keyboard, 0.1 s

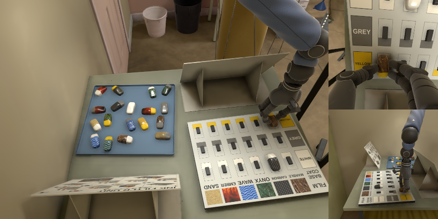R 396 834 590, -5 100 0, -99 -5 -10, 23, tips 0 -23 176, 15 22 178, -15 23 178. Base. Camera 886, -5 79 61, 100 6 0

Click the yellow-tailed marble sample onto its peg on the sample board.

> a1 f4 x15
